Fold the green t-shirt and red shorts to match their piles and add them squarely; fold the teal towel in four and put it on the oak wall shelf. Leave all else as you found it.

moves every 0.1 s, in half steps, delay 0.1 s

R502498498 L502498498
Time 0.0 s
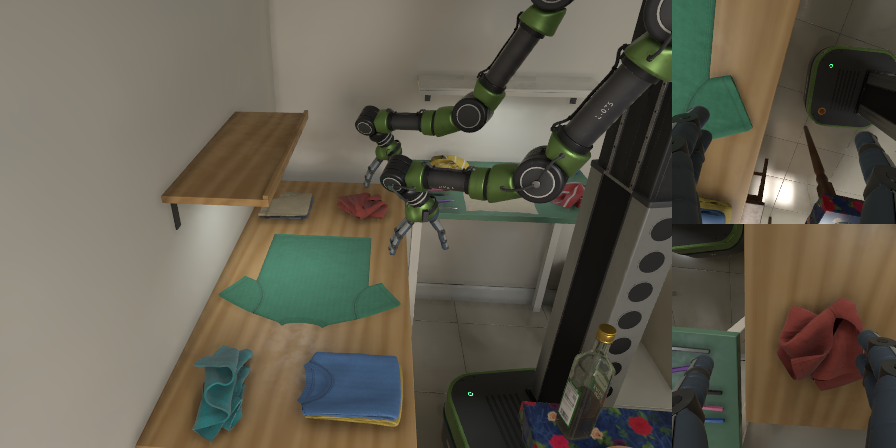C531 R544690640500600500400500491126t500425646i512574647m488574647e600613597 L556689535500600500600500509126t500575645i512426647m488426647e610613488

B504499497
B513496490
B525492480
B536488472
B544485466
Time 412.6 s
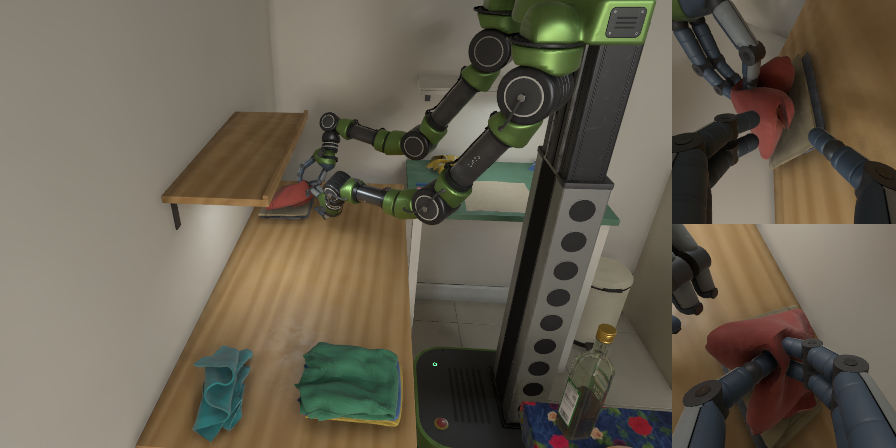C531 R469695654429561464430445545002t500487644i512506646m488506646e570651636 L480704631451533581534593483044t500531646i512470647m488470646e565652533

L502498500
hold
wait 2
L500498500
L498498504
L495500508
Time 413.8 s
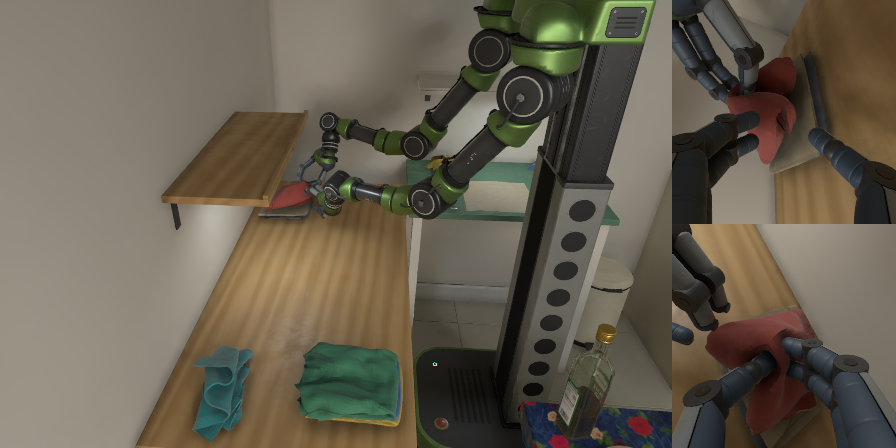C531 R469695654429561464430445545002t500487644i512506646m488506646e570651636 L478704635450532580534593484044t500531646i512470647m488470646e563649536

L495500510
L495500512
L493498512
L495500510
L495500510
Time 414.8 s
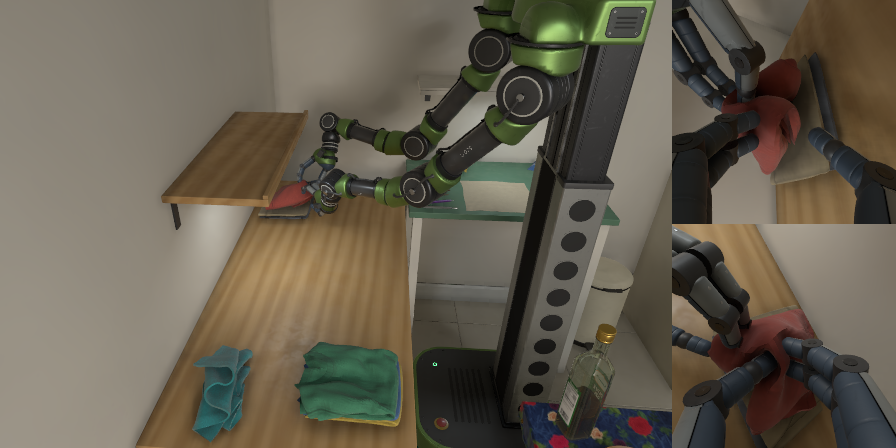C531 R469695654429561464430445545002t500487644i512506646m488506646e570651636 L475705640450532580534593484044t500531646i512471646m488470646e558643542

hold
hold
hold
L500498502t500496500i500503500m500504500
L498498506t500495500i500504500
L495498510t500495500i500504500m500505500
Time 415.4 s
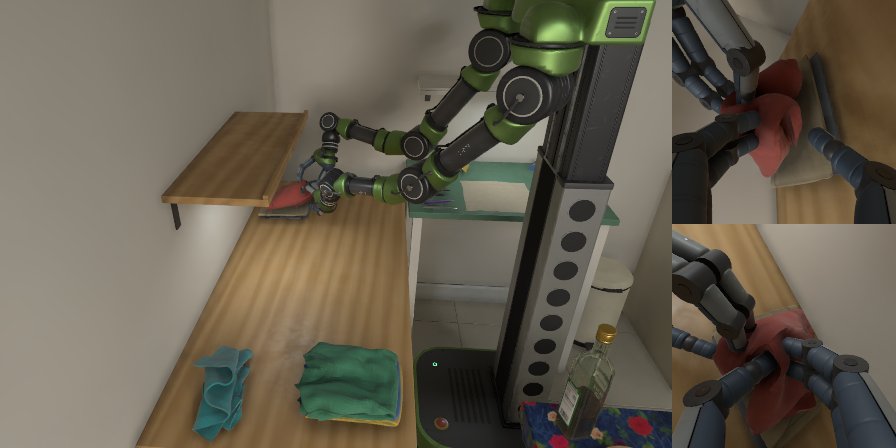C531 R469695654429561464430445545002t500487644i512506646m488506646e570651636 L475705641450532580534593484039t500529646i512473646m488472646e556642543

L493498508t500495500i500504500m500504500
L496494506t500495500i500504500m500504500
L498494502t500495500i500504500m500504500
L500494500t500495500i500504501m500504501
L500494500t500495500i500504501m500504501
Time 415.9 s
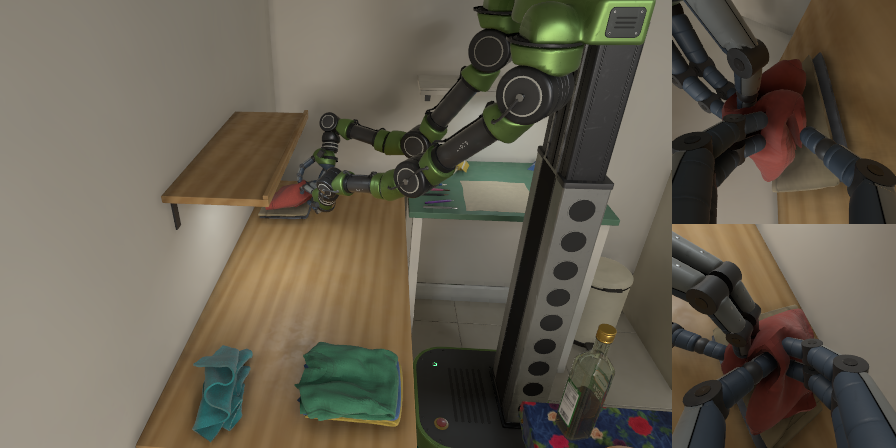C531 R469695654429561464430445545002t500487644i512506646m488506646e570651636 L474705643450532580534593484026t500521646i512479646m488478646e555639545

L500494498t500495500i500504500m500505500
L500492498t500495500i500505500m500506500
Lt500495500i500505500m500506500
L502492498t500495500i500504500m500506500
L502494498t500495500i500505500m500506499
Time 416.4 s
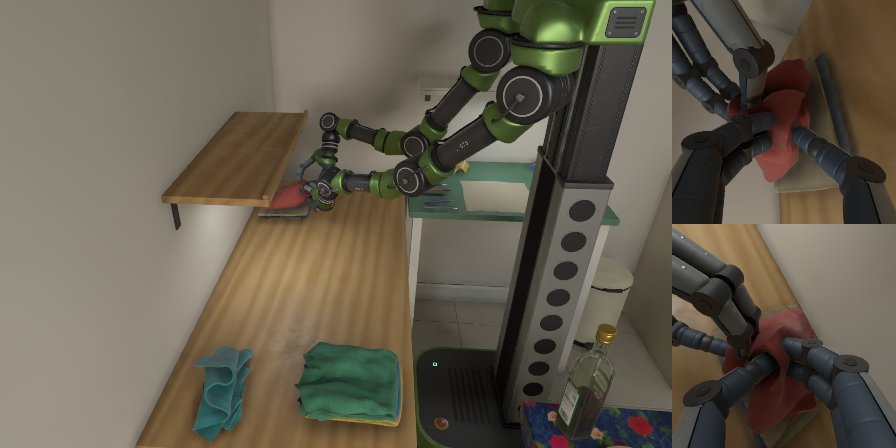C531 R469695654429561464430445545002t500487644i512506646m488506646e570651636 L473704643450532580534593484012t500514646i512485646m488485647e554639545

L502494500t500495500i500505500m500506499
Lt500495500m500506500
L502496498t500494500i500505500m500505500
Lt500494500i500505500m500505500
Lt500494500i500505500m500506500
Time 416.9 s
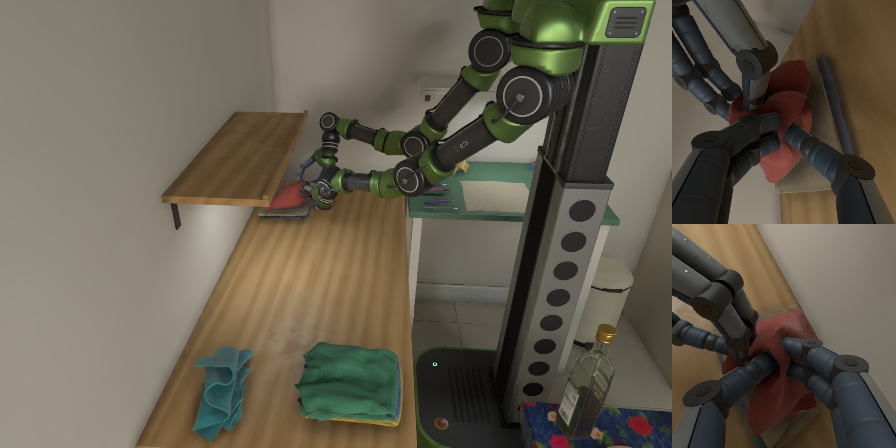C531 R469695654429561464430445545002t500487644i512506646m488506646e570651636 L473704643450532580534593484002t500509646i512490647m488490647e554639545

Lt500495499i500506499m500507499
Lt500497498i500507499m500508499
L502496498i500508499m500506498
Li500508499m500504498
Lt500491496i500506497m500507497
Lt500482491i500512493m500514493
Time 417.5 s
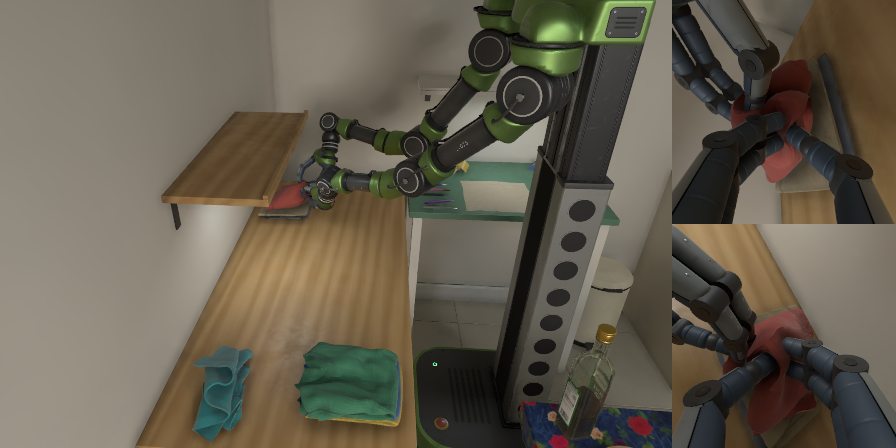C531 R469695654429561464430445545002t500487644i512506646m488506646e570651636 L473703643450532580534593484000t500508646i512494647m488494647e554639545

Lt500474485i500519489m500520490
Lt500472484i500521489m500522489
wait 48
R502498498502500500500 L502494494
R502498498506500500500 L501492490
R502498498512500499500 L497488486
R500498498514502499500 L493486481502498498500
R500500498516502497500 L491486481
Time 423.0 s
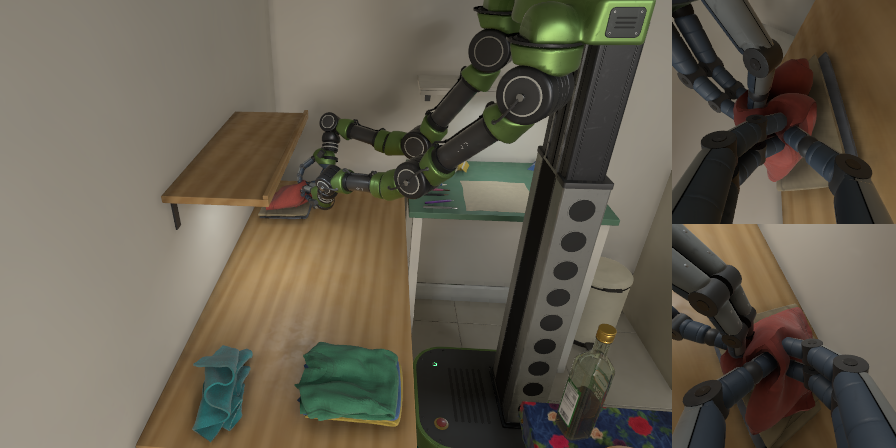C531 R469695654429562466430444543002t500487644i512506646m488506646e570652635 L473703642450532580534593484000t500508646i512494647m488494647e555640543

R500502498518500497500 L491486481
R500502498518500497500 L491488483
R500504498518500497500 L489490483500502502500
R500504498522500498500 L487492483498506504500
R500504496524500496500 L485492483496510506500
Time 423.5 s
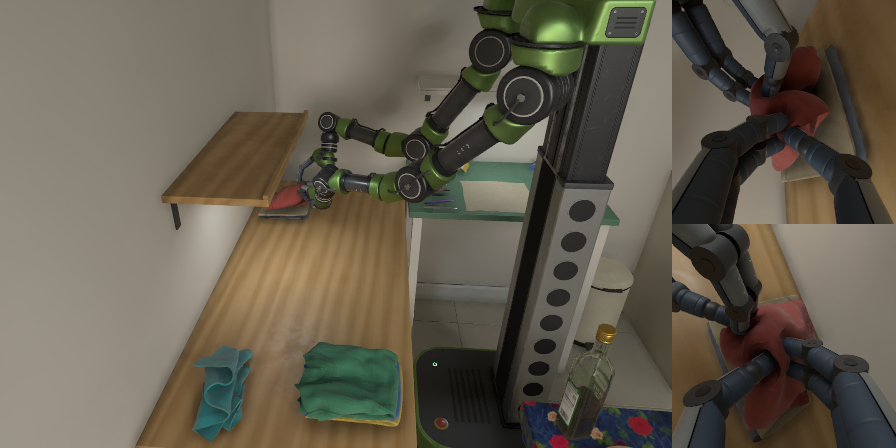C531 R468696654430567475429440536002t500487644i512506646m488506646e571653632 L470701639450532580534593484000t500508646i512494647m488494647e555641541

R500504496528500496500 L485492485494514506500
R500502498529500494500 L485492485492514505500
R500504496530498494500 L483494485492514505500
R500504498529498494500 L483494485492514505500
R500506496524498496500 L485496487494512506500
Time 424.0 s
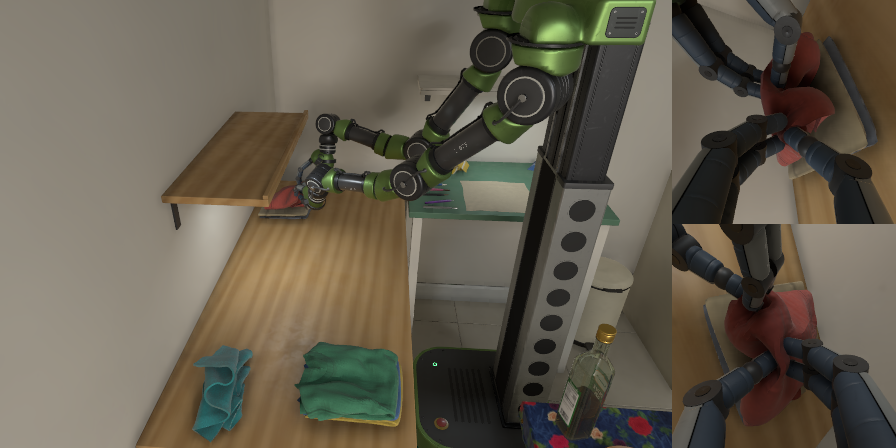C531 R468698654433573488426437524002t500487644i512506646m488506646e571654628 L467700636456534583529593477000t500508646i512494647m488494647e550638542

R500504498518500495500 L489496491494510506500
hold
R502498498506500498500 L498496496
R502498498
hold
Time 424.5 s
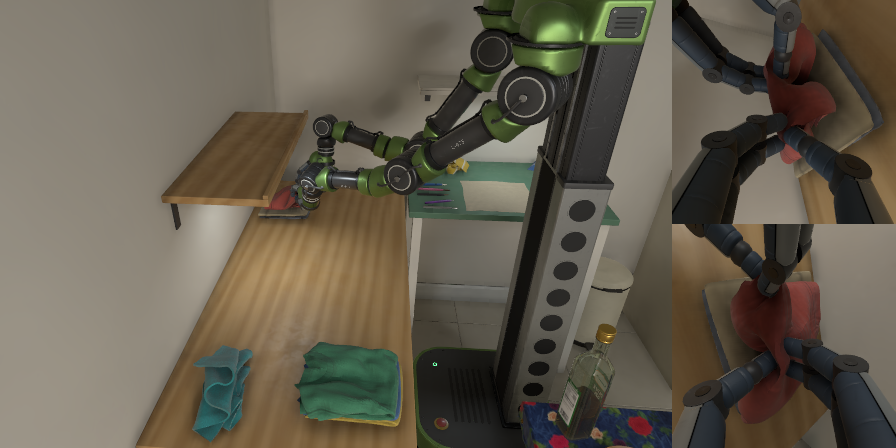C531 R468699654435576496425437517002t500487644i512506646m488506646e571654627 L465700635460536584525593472000t500508646i512494647m488494647e548635542

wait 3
R502496498 L502496498
Re496508502 Le498510500
Re496518502 Le502526496
Re494530504 L502496496e507544492
Re492536503 Le507552492
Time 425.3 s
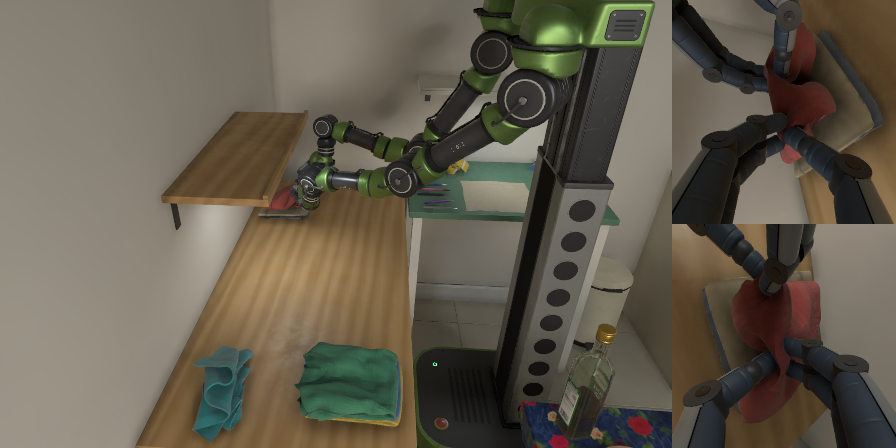C531 R468699654435576496425436517002t500487644i512506646m488506646e570657627 L465700635460536584525593472000t500508646i512494647m488494647e549639542

Re492536503 Le506550494
R502498498e492534503 L502498498e504544496
R502498498e492526503 Le500532498
hold
hold
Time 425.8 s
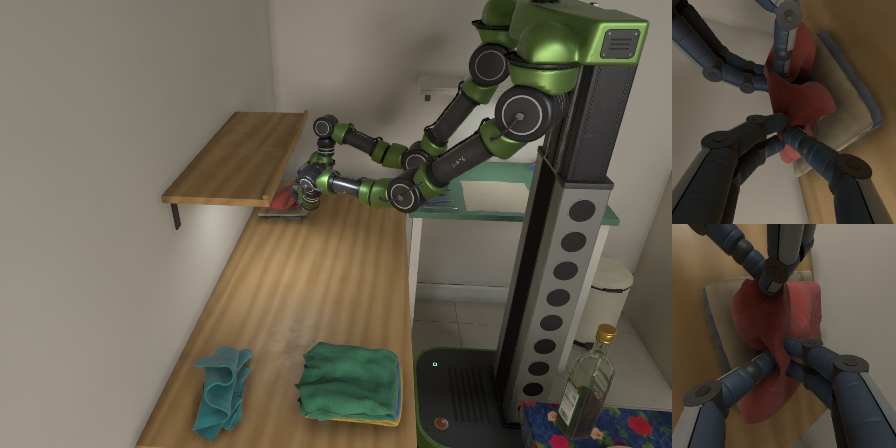C531 R468699654435576496425436517002t500487644i512506646m488506646e569663627 L465700635460536584525593472000t500508646i512494647m488494647e550649540

hold
L502498496
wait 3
R500492498498500504500 L500492498
R496486500495502508500 L498486500
R494478502493502512500 L492478499
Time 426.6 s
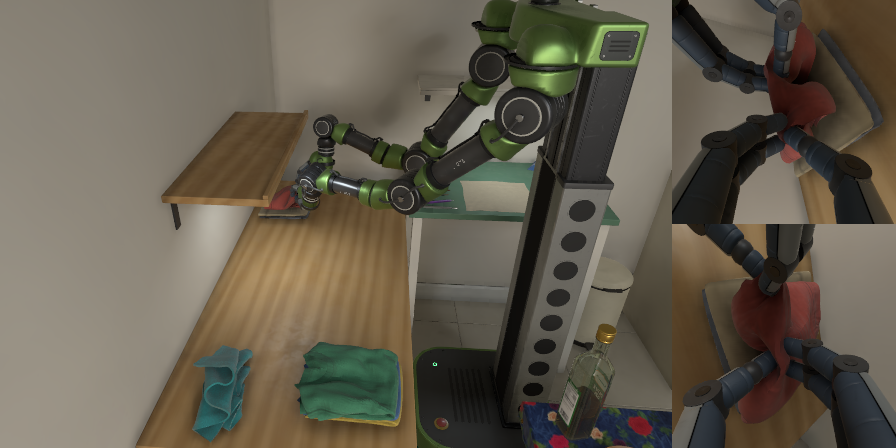C531 R468698654434575495426435517002t500487644i512506646m488506646e570664627 L464699635460536584525593472000t500508646i512494647m488494647e550649540

R490476501491502513500 L490476501
R488476503491502515500 L486476501
R484478503491502517500 L486478501
R482482503491502517500 L482482501
R480488503493504516500 L480484503
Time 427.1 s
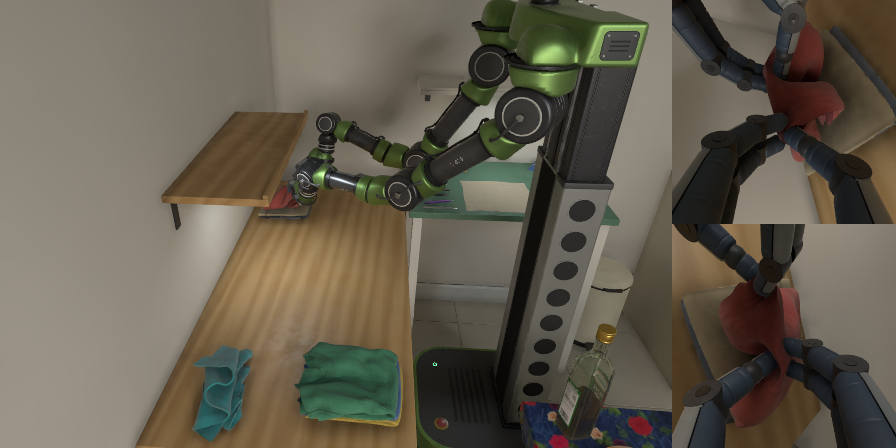C531 R464693655425566491434429524002t500487644i512506646m488506646e571664629 L461694636460536584525593472000t500508646i512494647m488494647e548646541

R476492504493504514500 L476488504
R472494504495502512500 L474490504
R474494504495502510500 L476492502
R480496501497502508500 L480494501
R492500499500500504500 L492500497
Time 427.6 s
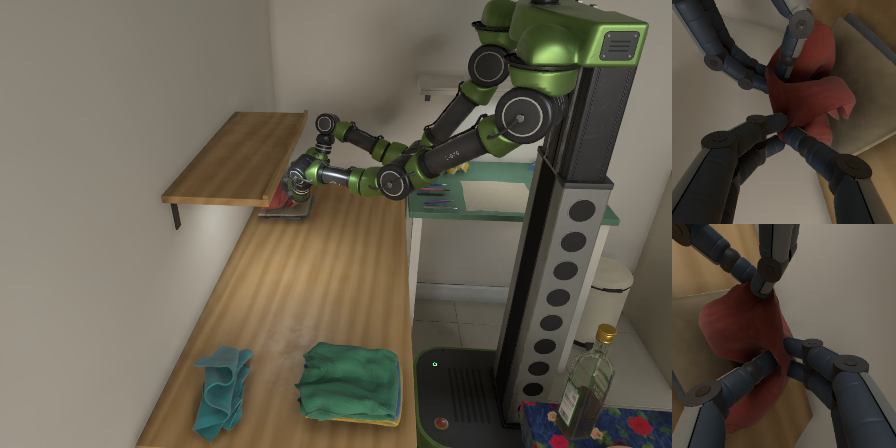C531 R459693656421560491440425527002t500487644i512506646m488506646e569663630 L456693637460536584525593472000t500508646i512494647m488495647e542639544

R502506496502498496500 L502506496
R510514495505498492500 L510514495
R514520495505498490500 L516522495
R519526493505498488500 L519526493
R520526495505498488500 L521528493
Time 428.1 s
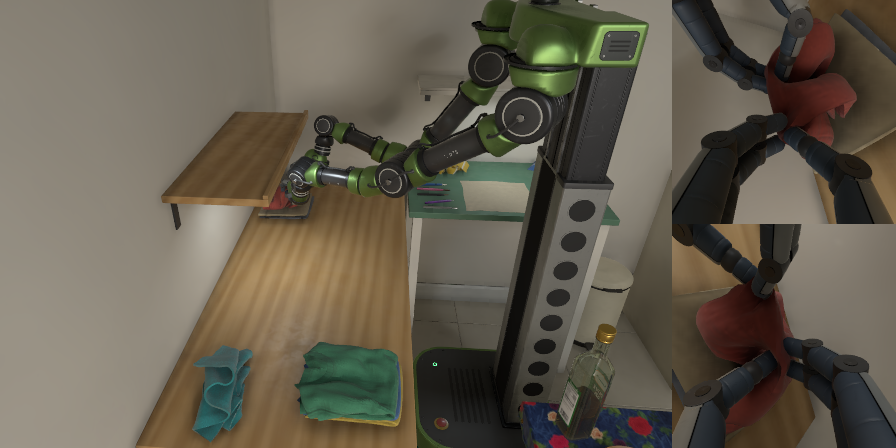C531 R460696656424564491436427525002t500487644i512506646m488506646e569663629 L457697637460536584525593472000t500508646i512494647m488494647e543639544

R519524493505498488500 L521524493
R519522493507498488500 L519522493
R519520493507496488500 L519520493
R519518493507496488500 L519520491
R519518493507498488500 L519518491
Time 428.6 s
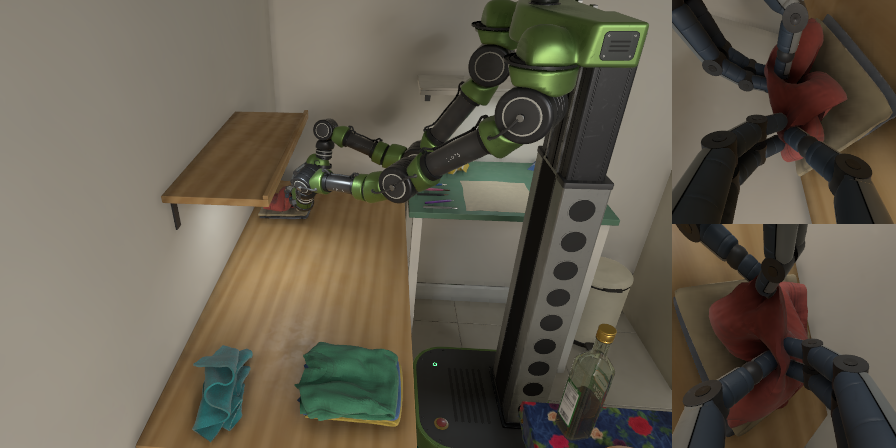C531 R464702655430571493429432520002t500487644i512506646m488506646e569663628 L460702635460536584525593472000t500508646i512494647m488494647e545643543

R519518493507498488500 L519516491
R516514495505498490500 L517514493
R514510495505498492500 L512508495
hold
L504502496
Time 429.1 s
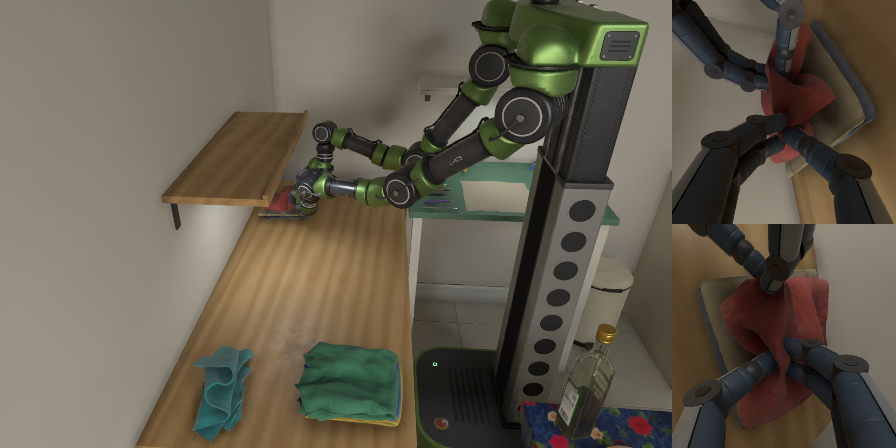C531 R467704654434575494425436518002t500487644i512506646m488506646e569664627 L463705635460536584525593472000t500508646i512494647m488494647e547645542

hold
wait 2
R500498498i500482491
R498498498t500515493i500489494m500490494
R498496500t500503499i500502499m500503499
R498496500t500494501i500512500m500512500
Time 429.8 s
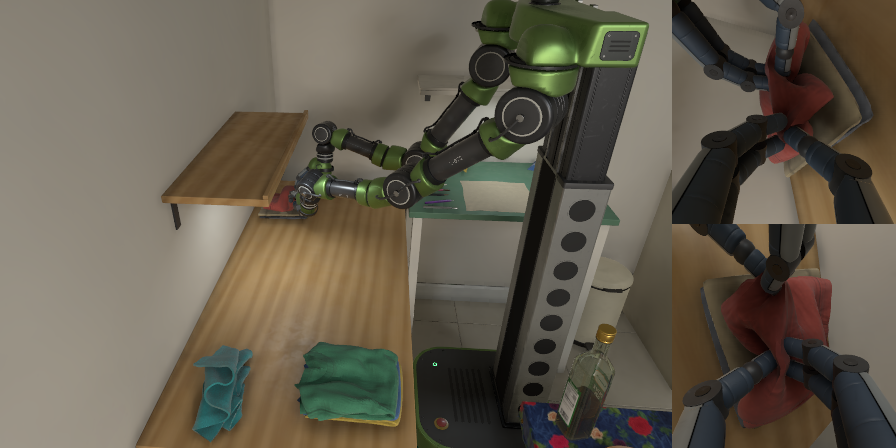C531 R466705654435575494425436518004t500487644i512509646m488508646e569663627 L463705635460536584525593472000t500508646i512494647m488494647e547645542

R498496500t500492502i500513501m500513501
R496496498t500492502i500512500m500512501
Ri500505500m500505501
Rt500499500i500501500
Ri500499500m500499500
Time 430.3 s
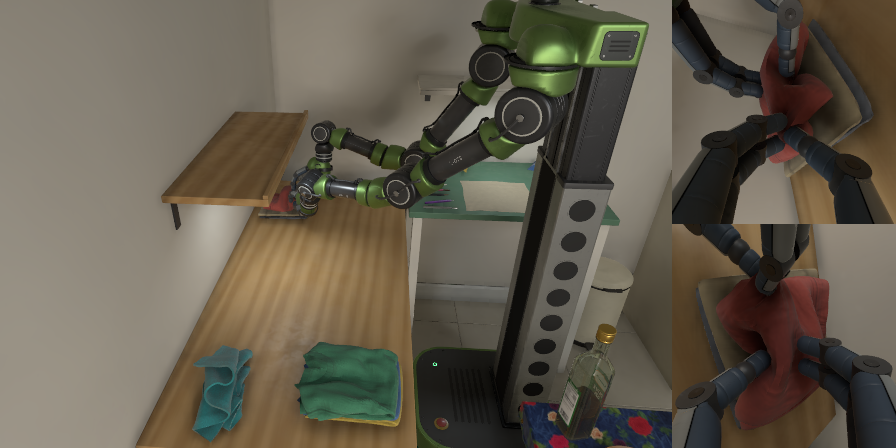C531 R466704654435575494425436518023t500479646i512520646m488519647e568663628 L463705635460536584525593472000t500508646i512494647m488495647e547645542

R502498498
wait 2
R504498502500496502500
R506498504502492504500
R507500511503486508500
R509500513503482510500
R511502515505480510500
R511500515505480510500
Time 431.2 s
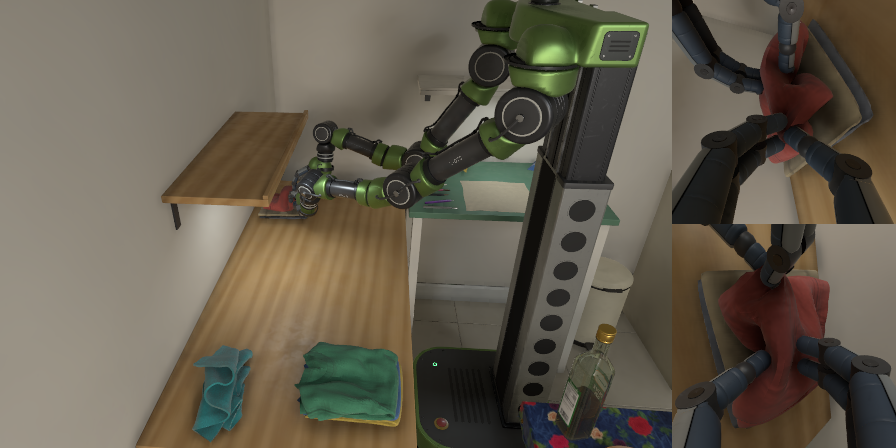C531 R466704656432573490427433511023t500479646i512520646m488519647e570664629 L463705635460536584525593472000t500508646i512494647m488494647e547645542

R511502515505480512500
R511502517505480512500t500501500
R511502515505478512500
R511500517505478512500
R509500515505478512500
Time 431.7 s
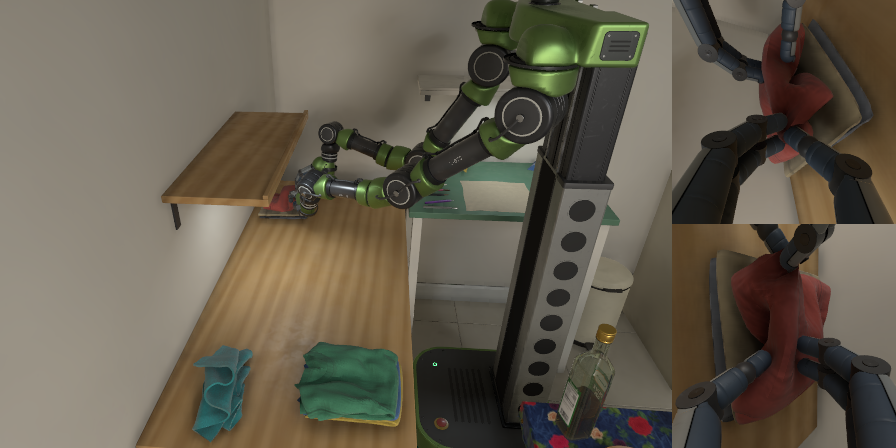C531 R468705659428567482432427498022t500480645i512520646m488519647e573665630 L463705635460536584525593472000t500508646i512494647m488494647e547645542

R509502515505478512500
R509502517505478512500
R511504517505476512500
R511504517505476512500t500499500
R511504515505478512500
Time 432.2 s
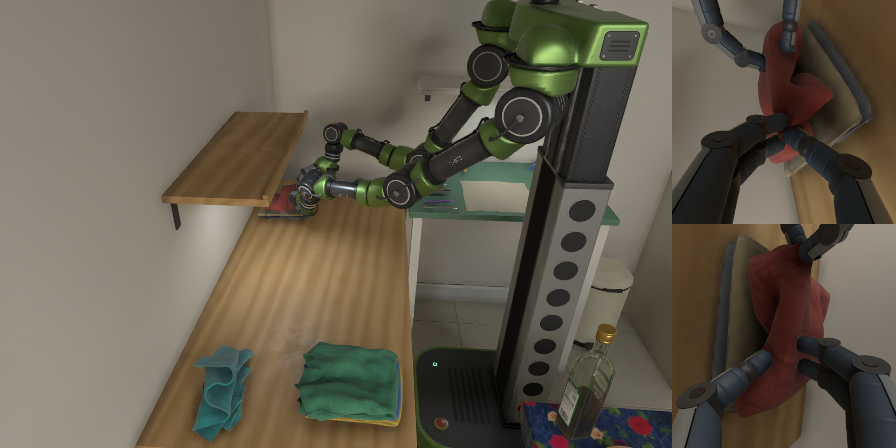C531 R470706663426562472440422484022t500480645i512520646m488519647e575665632 L463705635460536584525593472000t500508646i512494647m488494647e547645542

R507502513503482510500
R507500509503486508500
hold
hold
R502498498
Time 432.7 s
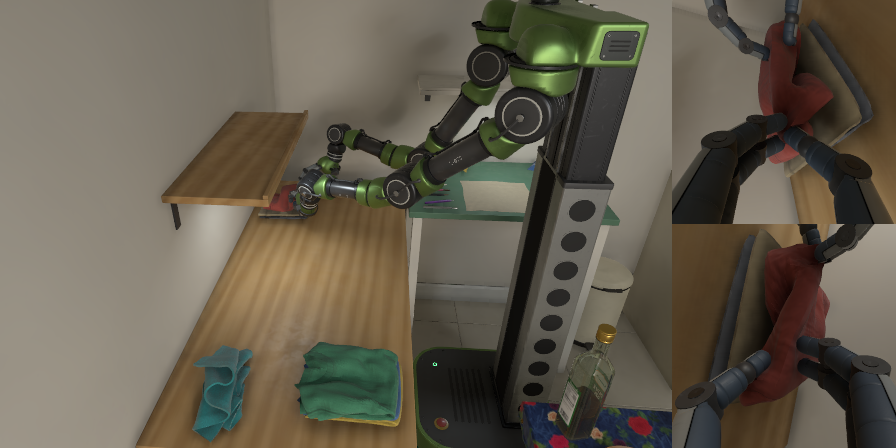C531 R471707665426558465447419476023t500479646i512520646m488519647e576665633 L463705635460536584525593472000t500508646i512494647m488494647e547645542

hold
Rt500501500
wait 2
R504500502
R506504506
R507508511
R507510511
R505510510i500499500
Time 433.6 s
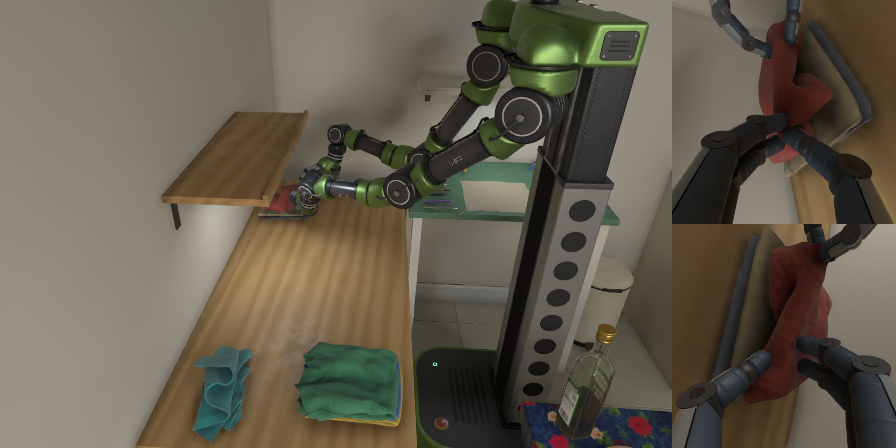C531 R472708666426558465447418476022t500480646i512520647m488519647e576665634 L463705635460536584525593472000t500508646i512494647m488494647e547645542

R504508506
R502504504500498500500
R496502500t500499500
R490500499
R484498497i500499500
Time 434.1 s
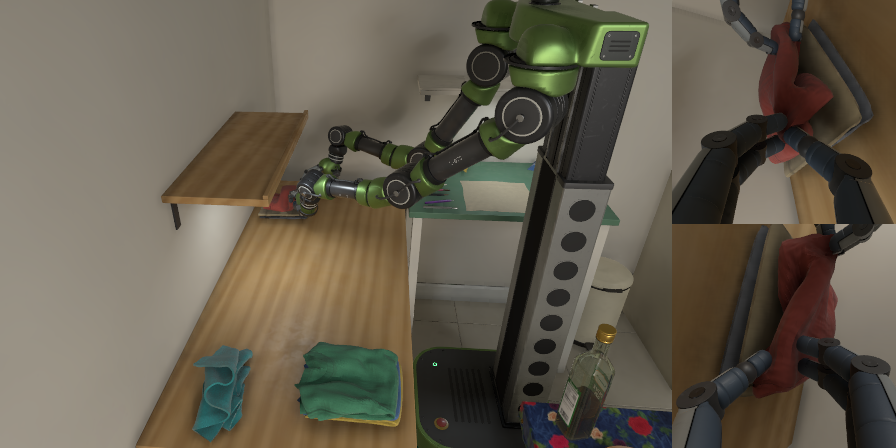C531 R471709668427558465447418476022t500480646i512519647m488519647e575664635 L463705635460536584525593472000t500508646i512494647m488494647e547645542

R484498495
R486498495
R492498495
hold
hold
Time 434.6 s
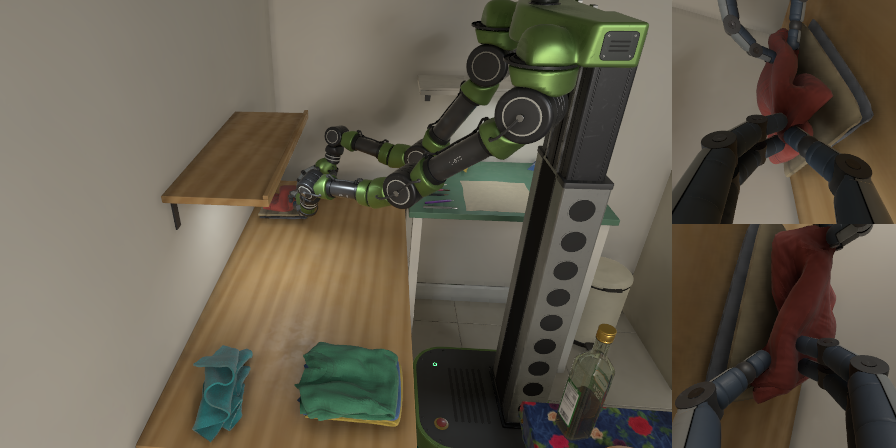C531 R469709667427558465447418476022t500479646i512519647m488519647e573663635 L463705635460536584525593472000t500508646i512494647m488495647e547645542

hold
hold
Rt500501500
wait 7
Rt500501500i500499500m500499500
Rt500505500i500495500m500495500
hold
Rt500505500i500495500m500495500
Rt500505500i500495500m500494500
Rt500506500i500494500m500494500
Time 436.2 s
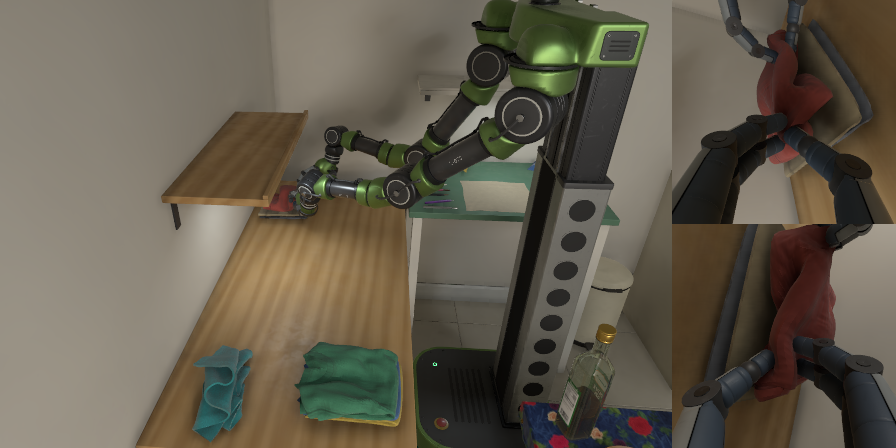C531 R469709667427558465447418476013t500484646i512515647m488515647e573663635 L463705635460536584525593472000t500508646i512494647m488495647e547645542

Rt500506500i500494500m500494500
Rt500507499i500493499m500493499
Rt500507499i500493499m500492499
Rt500502499i500492499m500492499
Rt500502499i500492499m500496499
Ri500491498
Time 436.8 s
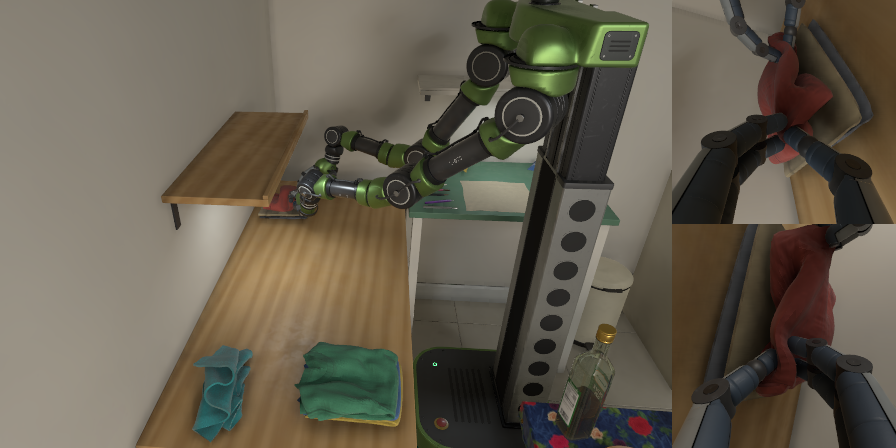C531 R469709667427558465447418476006t500487647i512509649m488510649e573663635 L463705635460536584525593472000t500508646i512494647m488494647e547645542

Rt500505498i500495498m500494498
Rt500515494i500489495m500487495
Rt500523489i500482491m500480491
Rt500528484i500478488m500477488
Rt500527485
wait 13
L502496498t500474485i500519490m500521489
L502496500t500483490i500511494m500512493
Lt500499497i500498498m500498498
L504498502t500509499i500489499m500489499
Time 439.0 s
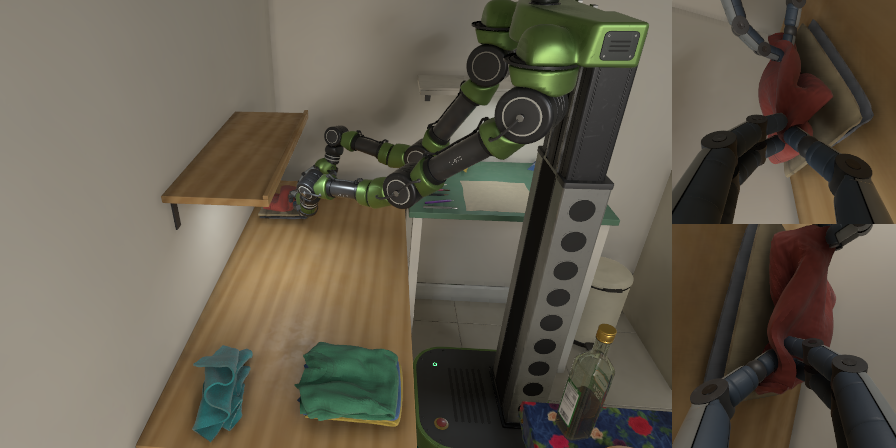C531 R469709667427558465447418476002t500489646i512507648m488508648e573663635 L463705635460536584525593472000t500508645i512493646m488494647e547645542

Lt500511500i500489500m500488500
Lt500512501i500489501m500489500
L502496500t500505501i500495501m500495501
Lt500501500i500499500m500499500
Li500501500
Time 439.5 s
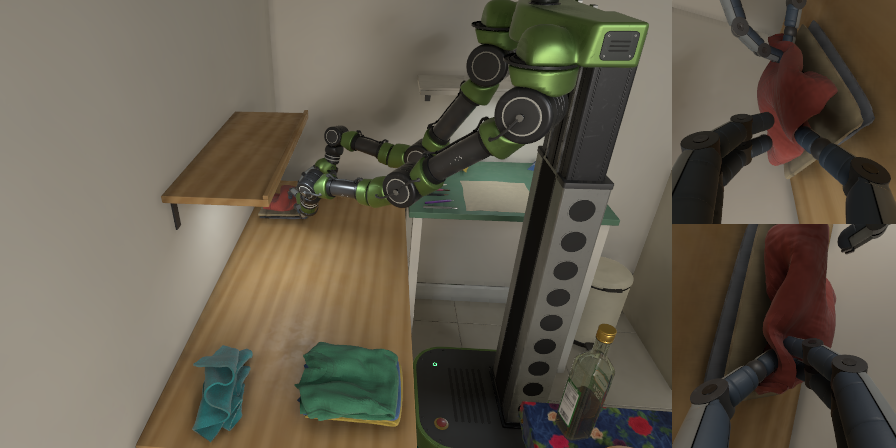C531 R469709667427558465447418476002t500489646i512507648m488508648e573663635 L463705636460536584525593472020t500519646i512482647m488482647e547645542

Lt500499500m500501500
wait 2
L506500498500502500500
L508502501
L512504505
L514504507
